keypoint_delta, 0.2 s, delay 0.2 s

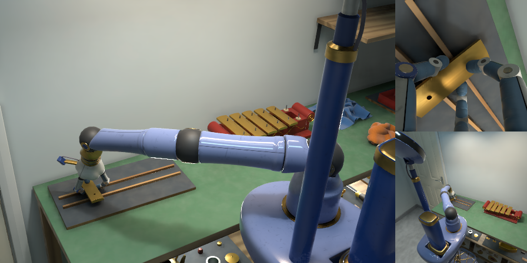R -326 1005 1274, -17 93 31, 54 -18 82, 34, tips 0 -28 146, 14 8 142, -25 16 146. Base. Camera 1042, 2 52 85, 100 -4 0

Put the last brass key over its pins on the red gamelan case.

R507468505507497512493502490t499517493i503502502m518478488 B500500500
